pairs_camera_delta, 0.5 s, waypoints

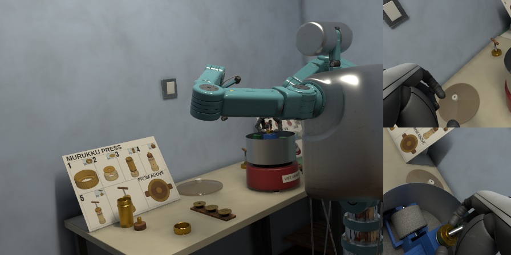R 340 29 1697, 11 98 14, -91 4 41, 22, tips 16 21 106, 17 72 108, 7 44 65. L 112 -24 1530, 33 91 25, 44 8 -89, 25, tips 16 -19 106, 16 -75 108, 6 -43 74. Base. Camera 528, -10 -99 -14

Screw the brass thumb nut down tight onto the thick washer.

R: position x=-3 y=+0 z=+1 rotation rx=-4.8 ry=-46.0 rz=-6.3 grip=-1 thumb thumb_x=+0 thumb_y=+1 thumb_z=+0 index index_x=+0 index_y=+0 index_z=+0 middle middle_x=+0 middle_y=-1 middle_z=+9 | L: position x=+0 y=+0 z=+0 grip=+1 thumb thumb_x=+0 thumb_y=+0 thumb_z=+0 index index_x=+0 index_y=+0 index_z=+0 middle middle_x=+0 middle_y=+0 middle_z=+0 | base forward=+0 left=+0 turn_left=+0.0
